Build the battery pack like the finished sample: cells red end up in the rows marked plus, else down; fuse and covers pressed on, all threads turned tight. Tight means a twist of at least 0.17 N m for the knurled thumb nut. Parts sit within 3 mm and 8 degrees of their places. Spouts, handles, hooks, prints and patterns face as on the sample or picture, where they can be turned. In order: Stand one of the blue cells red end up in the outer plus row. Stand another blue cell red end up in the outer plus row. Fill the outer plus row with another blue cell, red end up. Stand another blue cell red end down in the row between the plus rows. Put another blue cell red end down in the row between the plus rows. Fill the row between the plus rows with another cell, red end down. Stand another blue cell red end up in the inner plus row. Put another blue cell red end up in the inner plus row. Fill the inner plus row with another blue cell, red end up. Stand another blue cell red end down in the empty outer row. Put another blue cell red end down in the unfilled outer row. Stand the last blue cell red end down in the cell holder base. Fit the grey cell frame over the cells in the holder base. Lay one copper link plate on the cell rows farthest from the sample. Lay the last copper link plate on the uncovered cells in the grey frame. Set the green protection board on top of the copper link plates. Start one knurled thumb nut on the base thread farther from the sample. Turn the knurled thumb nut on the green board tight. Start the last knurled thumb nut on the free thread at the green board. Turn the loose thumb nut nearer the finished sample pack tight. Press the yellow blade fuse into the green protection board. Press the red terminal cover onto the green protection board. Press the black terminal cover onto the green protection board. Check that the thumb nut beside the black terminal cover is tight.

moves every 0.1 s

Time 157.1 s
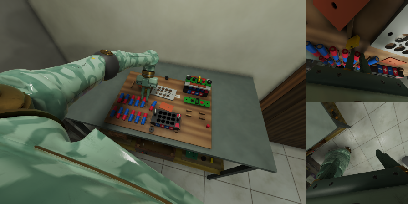C555 R632621233500600499584500446110e601594175 L490649356485583446596500474017e463570333 E532555

L500491499501501499500
L501482499503501498500
L504475497507503495500
L506470494511505491500
L509469491514507489500
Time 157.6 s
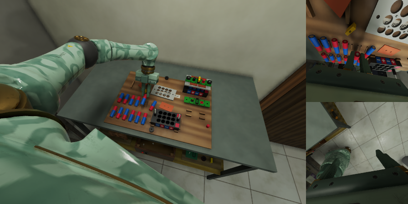C555 R632621233500600499584500446110e601594175 L492638354491590458594495467017e447561337 E532555

L515472488518509486500
L522476485521511483500
L527483483522511482500
L529490481522511482500
L529494479522511482500
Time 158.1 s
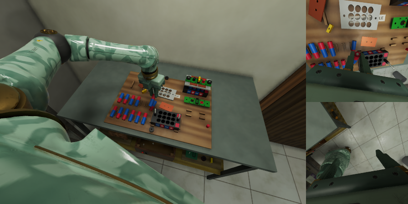C555 R632621233500600499584500446110e601594175 L505629346516599497582485445017e428555336 E532555

L529496477522511483500
L527496474522512483500
L524496470522512482500
L521495466523511482500
L520495463523511482500
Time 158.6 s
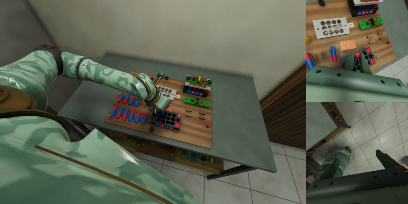C555 R632621233500600499584500446110e601594175 L517627332546585526565487425017e423564331 E532555

L519496463523511482500e498530486
L516497465522510483500
L512501473517508487500
L508504483512506491500
L504504493506503495500
